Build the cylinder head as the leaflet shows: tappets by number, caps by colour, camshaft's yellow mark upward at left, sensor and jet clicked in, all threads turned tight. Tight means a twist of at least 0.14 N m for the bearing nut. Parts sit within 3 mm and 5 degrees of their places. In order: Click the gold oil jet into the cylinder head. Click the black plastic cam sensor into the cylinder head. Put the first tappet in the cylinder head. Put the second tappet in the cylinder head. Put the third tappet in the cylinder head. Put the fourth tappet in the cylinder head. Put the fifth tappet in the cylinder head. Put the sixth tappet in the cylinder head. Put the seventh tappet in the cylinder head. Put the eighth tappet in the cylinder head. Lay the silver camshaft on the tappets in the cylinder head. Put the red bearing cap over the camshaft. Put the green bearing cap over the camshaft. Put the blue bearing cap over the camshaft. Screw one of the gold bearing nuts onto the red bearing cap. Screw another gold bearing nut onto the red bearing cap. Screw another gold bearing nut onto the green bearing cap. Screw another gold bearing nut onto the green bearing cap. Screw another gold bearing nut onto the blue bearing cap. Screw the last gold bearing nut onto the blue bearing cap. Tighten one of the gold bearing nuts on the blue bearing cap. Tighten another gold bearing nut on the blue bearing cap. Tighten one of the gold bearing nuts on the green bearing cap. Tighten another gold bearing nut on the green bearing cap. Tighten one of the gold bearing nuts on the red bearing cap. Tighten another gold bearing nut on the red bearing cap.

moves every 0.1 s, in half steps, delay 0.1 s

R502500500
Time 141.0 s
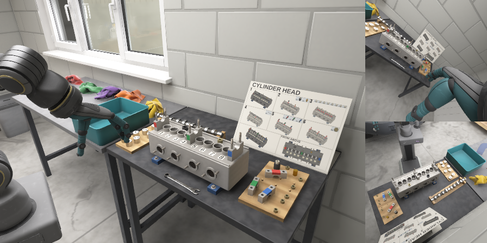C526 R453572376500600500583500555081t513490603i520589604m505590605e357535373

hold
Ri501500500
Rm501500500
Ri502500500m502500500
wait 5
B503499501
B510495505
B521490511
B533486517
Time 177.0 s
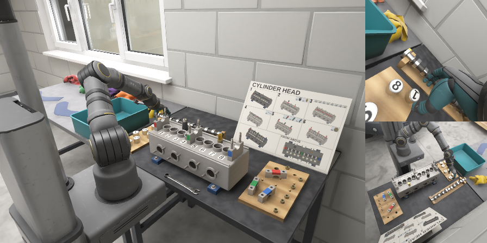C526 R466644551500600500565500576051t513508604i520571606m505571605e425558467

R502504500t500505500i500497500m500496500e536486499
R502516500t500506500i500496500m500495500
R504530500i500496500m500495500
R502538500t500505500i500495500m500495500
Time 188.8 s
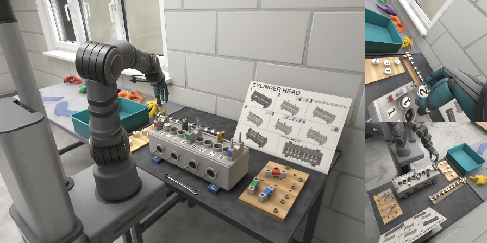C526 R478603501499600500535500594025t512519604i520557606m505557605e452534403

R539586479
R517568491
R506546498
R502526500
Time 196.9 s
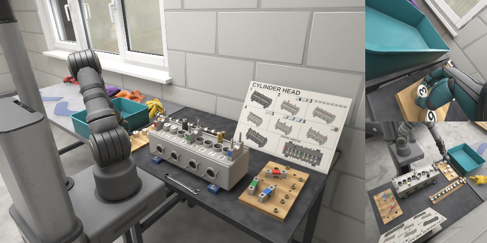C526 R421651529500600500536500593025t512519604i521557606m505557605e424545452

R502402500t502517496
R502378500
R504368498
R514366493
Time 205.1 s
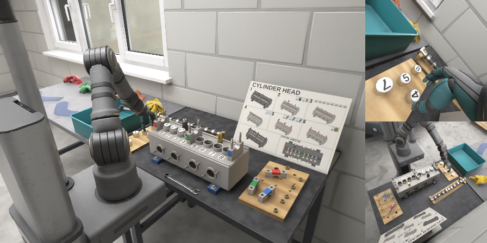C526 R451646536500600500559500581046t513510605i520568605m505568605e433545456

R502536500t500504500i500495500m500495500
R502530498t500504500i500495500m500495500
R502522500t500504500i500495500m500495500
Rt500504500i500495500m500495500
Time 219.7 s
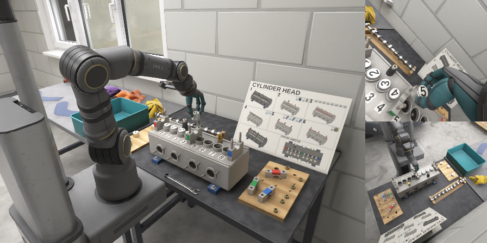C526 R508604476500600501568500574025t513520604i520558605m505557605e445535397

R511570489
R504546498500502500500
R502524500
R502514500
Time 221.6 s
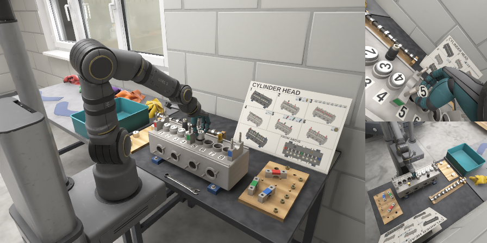C526 R511620473500600500572500570025t512520604i520557605m506557605e447533405

R500510504
R502510502
R502510502
R500512500
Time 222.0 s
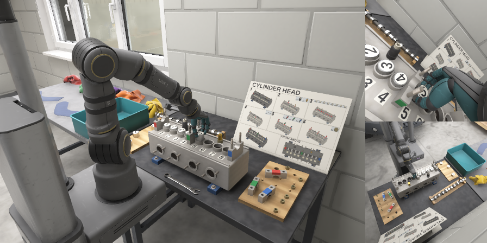C526 R511622474500600500572500570025t512520604i520557605m506557605e447533407

R500512500
R500512500t502516496i498491497
R502510500
hold
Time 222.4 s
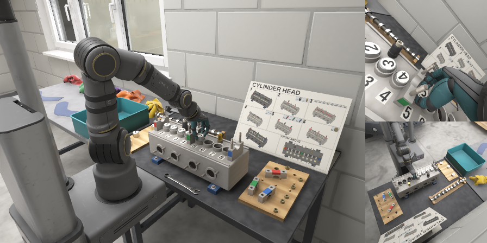C526 R511624474500600500572500570025t512519604i520557605m506557605e448532409

hold
hold
R500500502t501513497i499493498m500495498
Rt500504499i500498499m500498499
Rt500499500i500501500m500501500
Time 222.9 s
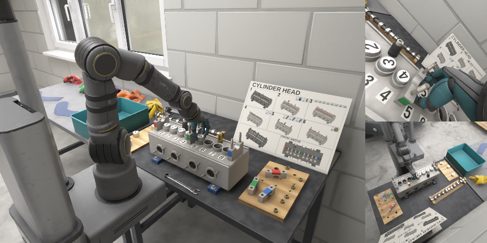C526 R511625474500600500572500570026t513519604i520557605m506557605e448532409

R502498500t500499500i500501500m500501500
R502484500t500499500i500502500m500502500
R502464500t500498500i500503500m500502500
R500432500t500495500i500506500m500507500
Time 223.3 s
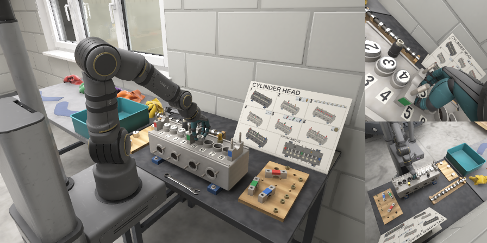C526 R511624474500600500572500570030t512517604i520559605m506559605e448532409

R492408505t500491500i500510500m500511500e480512441
R467404518e476512442
R438418535500498500500
R409450551500496500500
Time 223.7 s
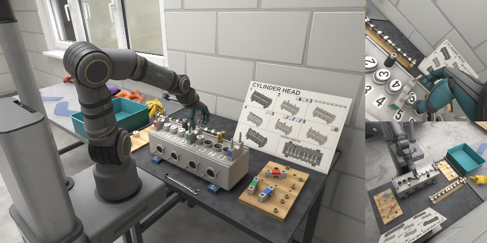C526 R507608476500600500572500570047t512509604i520569605m506570605e443534398

R392478560500494500500i500501500
R384496563500492500500
R384502565500492502500
R384502565500492502500
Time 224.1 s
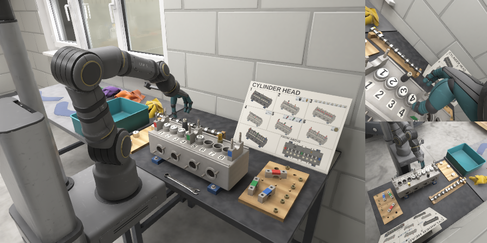C526 R488603486501600500569499572050t512508604i520570605m506571605e439535398

R384502565500492502500
R382500565500490502500
R382500565500490502500
R382500565500490502500
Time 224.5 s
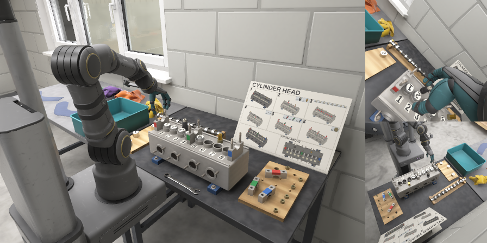C526 R466604498501600500565500576050t512508604i520570605m506571605e439533404

R384500565500492502500
R384500565500492502500
R386502565500492502500
R390518560502492502500
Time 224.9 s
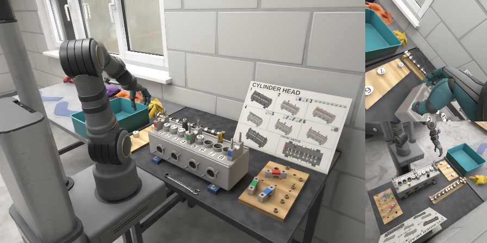C526 R448604508500600499562500579050t512508604i520570605m506571605e439532412

R402540553
R433576537
R465606521500498500500
R490628507
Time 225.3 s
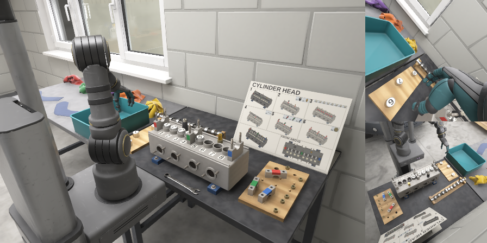C526 R429613519500600500559500581050t512508604i520570605m506571605e440533431

R500630500
R502618498e491526569
R504600498
R502572498
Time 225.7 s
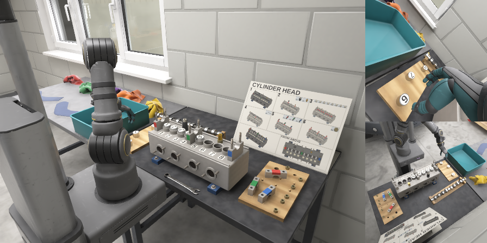C526 R428633519500600499559500581050t512508604i520570605m506571605e440536441

R502546500
R502524500
R504512500
hold
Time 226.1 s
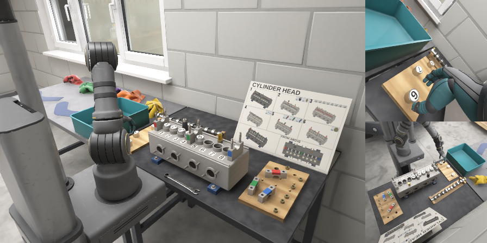C526 R428644519500600500559500581050t512508604i520570605m506571605e438539448

R502500500
hold
hold
R502512500t500506500i500495500m499495500
R504526502
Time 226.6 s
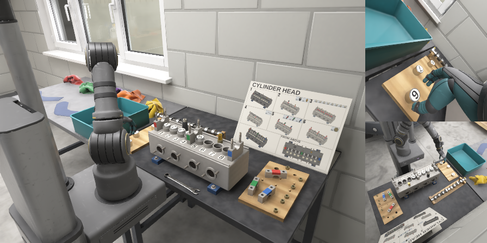C526 R428645519500600500559500581048t512509604i520569605m506570605e438540449

R504536502i500495500m500495500
R502538502t500504500i500495500m500495500
R502530500t500504500i500495500m500495500
R502522500t500504500i500496500m500495500
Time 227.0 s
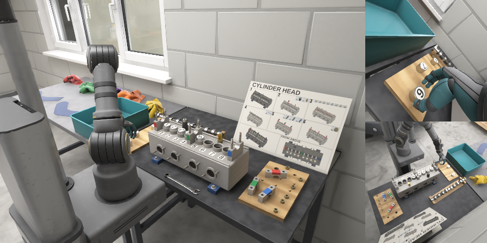C526 R428652519500600500559500581035t513515604i520562605m505563605e437543453

Rt500504500i500496500m500495500
Rt500504500i500496500m500495500
Rt500504500i500496500m500495500
Rt500499500i500496500m501500500
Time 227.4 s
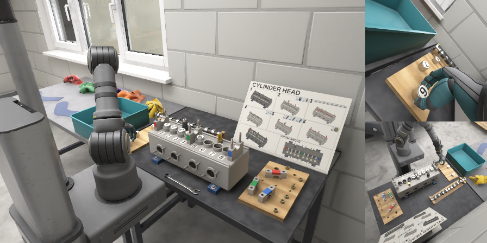C526 R428653519500600500559500581028t513518605i520558605m505558606e437544454

Rt500505499i500499500m500498499
Rt501512497i499497499m500495498
Rt502518495i499494498m499493497
R502498500t501516496m499493497
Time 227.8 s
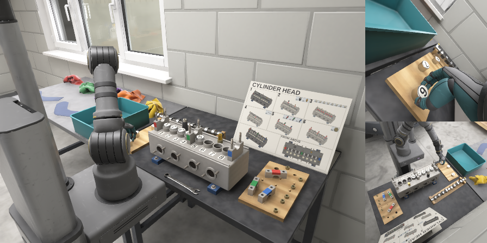C526 R428653519500600500559500581026t513520604i520558605m505558605e437544454

R502484498i499492498m500491497
R502464500
R502430500
R502402500
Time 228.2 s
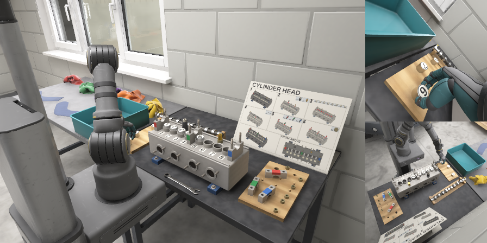C526 R428649519500600500559500581025t513520604i520558605m506557605e437542453

R504380498
R504370498
R512368493
R523370488
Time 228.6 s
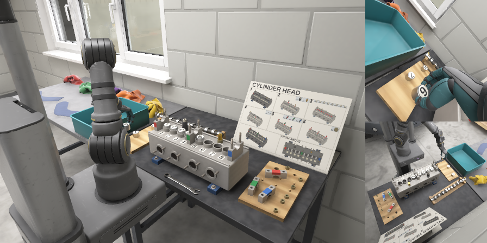C526 R429625519500600500559500581025t513520604i520558605m506557605e440534435

R542378477
R560388468500498500500
R579408454500496500500
R594430445500494500500
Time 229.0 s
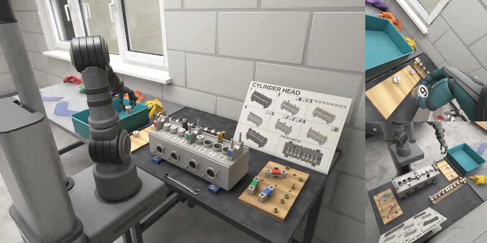C526 R438604514500600500558500582025t513520604i520557605m506557605e439532417

R608454440498494500500
R614474435498494500500
R618488435498494500500
R617496433500494498500
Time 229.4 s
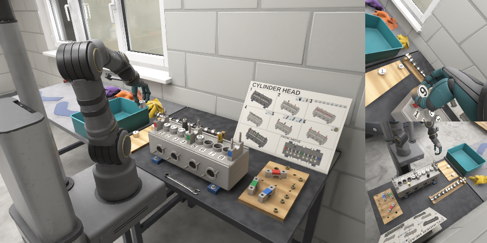C526 R455598504499600500555500583025t513520604i520558605m506557605e439533406

R617498433500492498500
R617500433e519514455
R617500433498494500500
R617500433498494500500
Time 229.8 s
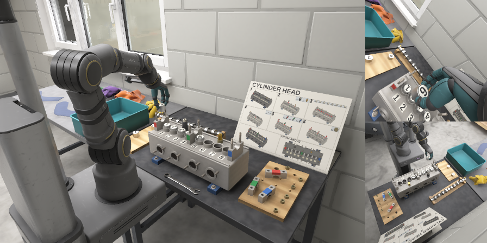C526 R476598491500600501552500586025t513520604i520557605m506557605e441536395

R617500433498492498500
R619500433500494498500
R617506433500494498500
R616516435500494498500
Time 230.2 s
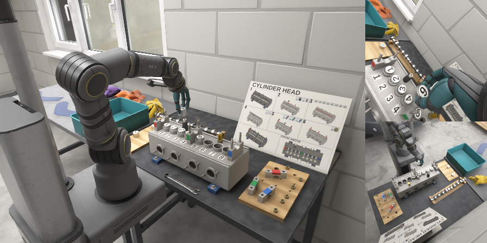C526 R500598478499600501548500588025t513520604i520557605m506557605e447538390

R604540442498494498500e546506499
R591566451498494498500
R562584465
R537586479
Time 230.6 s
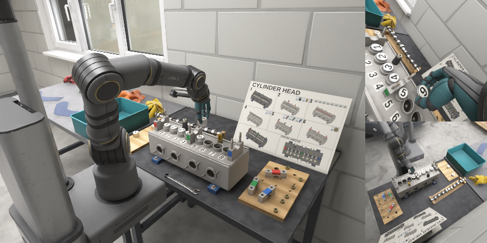C526 R516609468499600500544500590025t513520604i520557605m506557605e456539390

R515568491
R506546498
R502524500
R500514502
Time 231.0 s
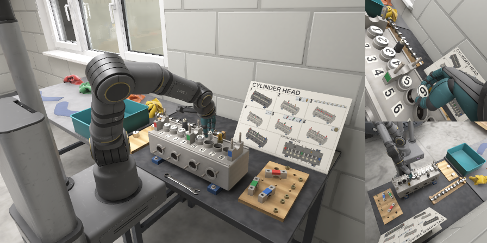C526 R518619467500600500544500590025t513520604i520557605m506557605e460540391

hold
R502504502
hold
hold
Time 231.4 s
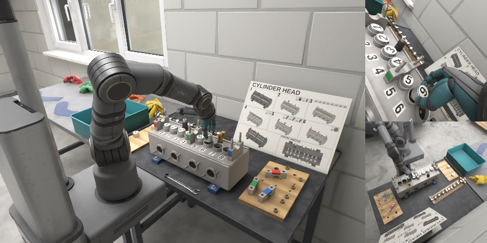C526 R518620467500600500544500590025t513520604i520557605m506557605e460540392

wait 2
R500502500
R500508500
R502510500
R502512502
